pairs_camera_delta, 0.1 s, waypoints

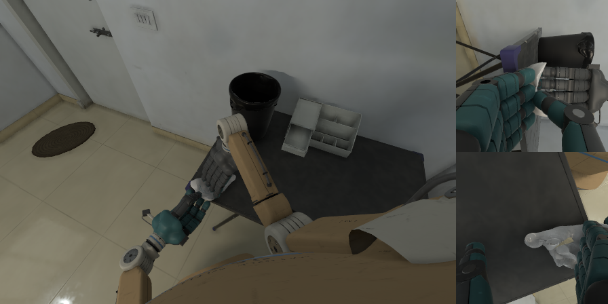R 7 83 801, -2 57 82, -81 47 -35, 156, tips 0 -96 181, 43 93 184, 14 93 184, -14 93 184, -43 93 184. L -120 180 754, 56 -56 61, 10 -69 -72, 0, tips 0 14 180, 43 -5 184, 14 -5 184, -14 -5 184, -43 -5 184. Camera 1488, 0 -59 -81

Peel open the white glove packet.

R: position x=+0 y=+9 z=+13 rotation rx=+0.1 ry=+0.0 rz=+0.0 thumb thumb_x=+0 thumb_y=+0 thumb_z=+0 index index_x=+0 index_y=+0 index_z=+0 middle middle_x=+0 middle_y=+0 middle_z=+0 ring ring_x=+0 ring_y=+0 ring_z=+0 little little_x=+0 little_y=+0 little_z=+0 | L: position x=+1 y=+0 z=+0 rotation rx=+0.0 ry=+0.2 rz=+0.3 thumb thumb_x=+0 thumb_y=-28 thumb_z=-15 index index_x=+0 index_y=+12 index_z=-6 middle middle_x=+0 middle_y=+12 middle_z=-6 ring ring_x=+0 ring_y=+13 ring_z=-6 little little_x=+0 little_y=+12 little_z=-6
